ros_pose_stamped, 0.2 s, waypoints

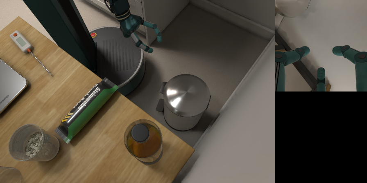R 317 -319 720, 63 -61 -48, 45 -22 87, 56, tips 0 -37 153, 31 18 152, -31 18 152. Camera 297 -823 1412, -7 41 -91, 99 -9 -12
pose: {position: {x: 0.3169, y: -0.3193, z: 0.7202}, orientation: {x: 0.765, y: 0.394, z: 0.162, w: 0.483}}
gripper: {position: 0.0562}
thumb: {thumb_x: 0.0000, thumb_y: -0.0366, thumb_z: 0.1527}
index: {index_x: 0.0314, index_y: 0.0181, index_z: 0.1523}
middle: {middle_x: -0.0315, middle_y: 0.0182, middle_z: 0.1523}

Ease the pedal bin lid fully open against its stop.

pose: {position: {x: 0.3169, y: -0.3193, z: 0.6994}, orientation: {x: 0.765, y: 0.394, z: 0.162, w: 0.482}}
gripper: {position: 0.0560}
index: {index_x: 0.0316, index_y: 0.0178, index_z: 0.1530}
middle: {middle_x: -0.0317, middle_y: 0.0178, middle_z: 0.1530}
